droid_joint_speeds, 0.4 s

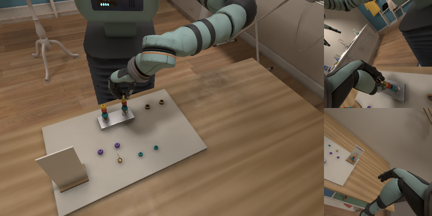R joints 94 105 -61 127 -114 86 -156, 435 -318 1134, 0 0 -100, 100 0 0, 81, tips 13 -10 103, 18 89 104, 3 90 105. L joints 90 44 -75 89 140 -72 -34, 471 8 962, 0 0 -100, 32 95 0, 5, tips 13 -30 105, 21 -47 106, 6 -48 106. Torso joints 230. Camera 895 31 1401, -63 14 -76, 13 99 8

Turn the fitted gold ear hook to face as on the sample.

[0.00, 0.00, 0.00, 0.00, 0.00, 0.00, 0.00, 0.00, 0.000, 0.000, 0.000, 0.000, 0.000, 0.000, 0.000, 0.000, 0.000, 0.23, 0.29, -0.34, 0.56, -0.95, 0.90, 1.37, 1.00, 0.000, 0.000, 0.000, 0.000, 0.000, 0.000, 0.000, 0.000, 0.000, 0.000]
